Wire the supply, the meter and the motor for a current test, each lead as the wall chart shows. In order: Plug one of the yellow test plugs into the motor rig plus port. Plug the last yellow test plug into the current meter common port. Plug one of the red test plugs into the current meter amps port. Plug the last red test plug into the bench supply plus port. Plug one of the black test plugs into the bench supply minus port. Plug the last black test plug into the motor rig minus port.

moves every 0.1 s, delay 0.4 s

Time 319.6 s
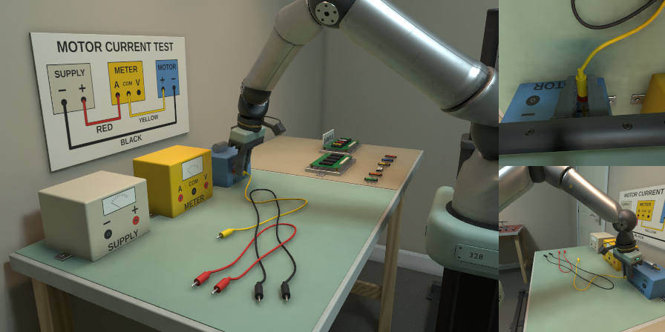C517 R492580510482598510452500412012e536478433

hold
R497499502501500501500
R500499500
R501499500
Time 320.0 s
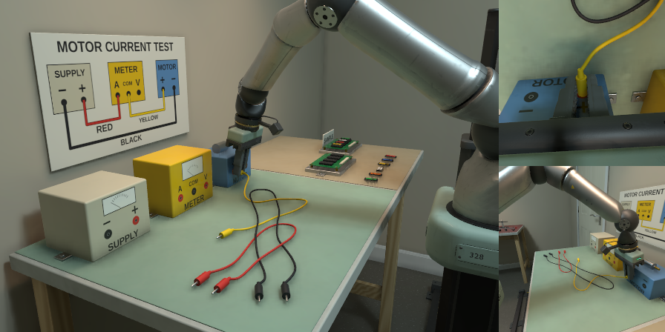C517 R490580510482598510452500412012e536479434

R501499500500500500500
hold
hold
R501499500500500500514
hold
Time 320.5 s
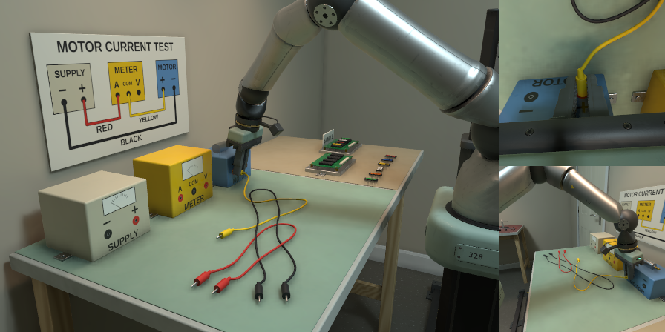C517 R490580510482598510452500412012e536478433

hold
hold
R500499499
R503493498e501497495
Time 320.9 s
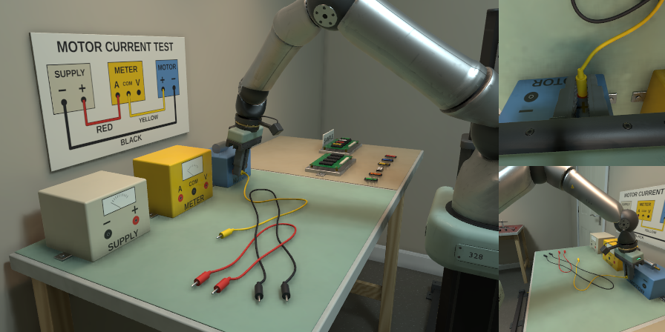C517 R491580510482598510452500412026e536478433

R505484495500499500500
R507475484500494500500
R507470472500488500500
R502477458500479500500
R496489448500472500500
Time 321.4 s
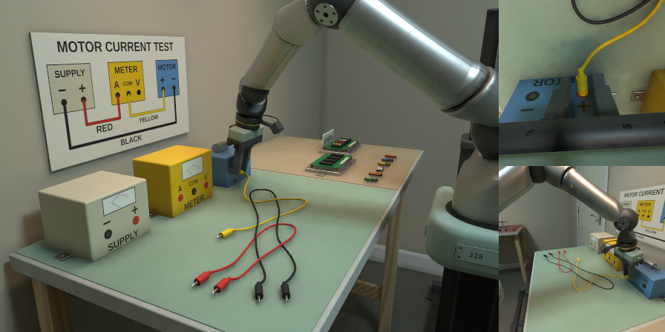C517 R492578510482598510452500412026e537476431

R493497443500469499500e519483481
R492500442500469499500e516487483
R491502443500469500500e514489486
R492502443499469500500
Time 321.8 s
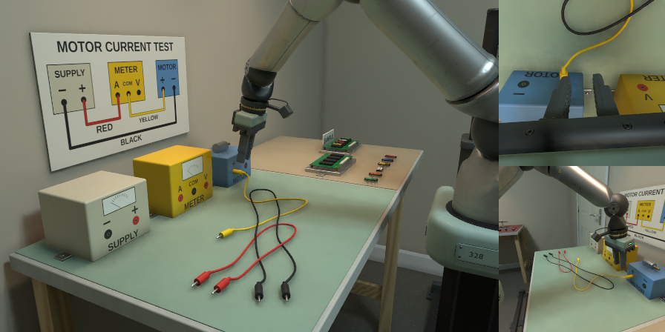C517 R493567495480598506475500403026e548464424

R492503442499469500500
R492503443500470500500
R493506447500471500500
R494510453500473500500
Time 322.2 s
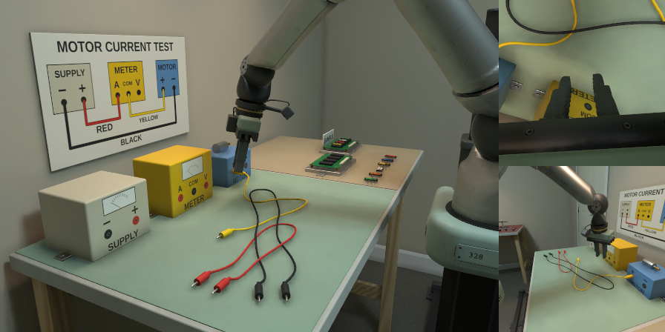C517 R490567470480598496522501402026e554459417

R496514462500479500500
R497516470499485500500
R498515480499491500500
R499512488e494506494
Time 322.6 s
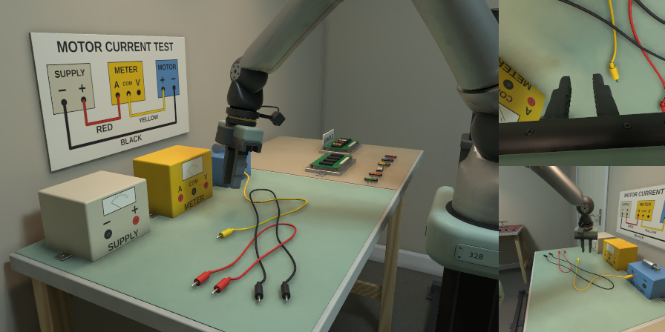C517 R487570445484598487563500422026e557457413

R500506494
R500502498500500500500
hold
hold
